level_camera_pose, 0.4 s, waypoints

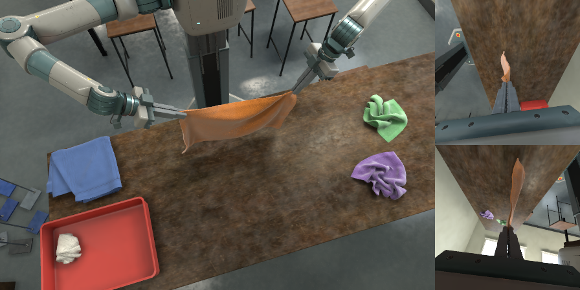R -154 826 481, 77 61 16, -28 9 96, 3. L 260 887 611, -41 90 -17, 35 -2 -94, 2. Base. Camera 1238, -4 91 40, 100 4 0
R462707370577561516472509596003 L565722403459590483535498406002 B500500500

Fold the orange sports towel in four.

R459714374583552521473504596000 L565720406481598493530499405000
